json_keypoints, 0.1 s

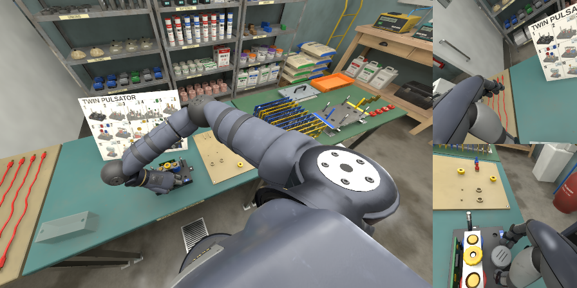R 436 -67 51, 29 -20 -93, -73 -67 -9, 43, tips 11 18 124, 24 76 125, 7 77 125, -10 40 58, -22 40 53. L 574 265 348, 0 0 -100, -100 0 0, 96, tips 15 12 123, 21 -106 124, 4 -106 125, -13 -107 122, -28 -104 102. Base. Head -39 51. Camera 110 -47 614, 49 -40 -78, -63 -78 0
{"right": {"points": [400.6, -42.7, 163.1, 459.0, -45.3, 53.7, 412.6, -88.0, 48.2], "thumb": [11.3, 18.2, 123.9], "index": [24.2, 76.4, 125.3], "middle": [6.6, 76.7, 125.2], "ring": [-9.9, 40.4, 58.2], "little": [-21.5, 40.1, 53.0]}, "left": {"points": [573.8, 264.9, 467.8, 515.8, 264.8, 347.8, 631.8, 264.9, 347.8], "thumb": [15.1, 12.0, 123.1], "index": [21.1, -105.7, 124.2], "middle": [4.0, -106.2, 125.3], "ring": [-12.5, -106.9, 121.5], "little": [-28.1, -104.4, 102.2]}, "base": [0.0, 0.0, 0.000], "head": [-0.678, 0.890]}

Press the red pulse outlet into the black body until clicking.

{"right": {"points": [400.7, -42.9, 163.2, 459.5, -45.3, 53.8, 412.5, -88.6, 48.3], "thumb": [14.3, 17.9, 123.9], "index": [24.0, 76.7, 125.1], "middle": [6.6, 77.4, 124.9], "ring": [-9.9, 40.0, 62.9], "little": [-21.5, 40.1, 57.0]}, "left": {"points": [573.7, 264.7, 468.0, 515.7, 264.6, 348.0, 631.7, 264.7, 348.0]}, "base": [0.1, 0.0, 0.000], "head": [-0.675, 0.889]}
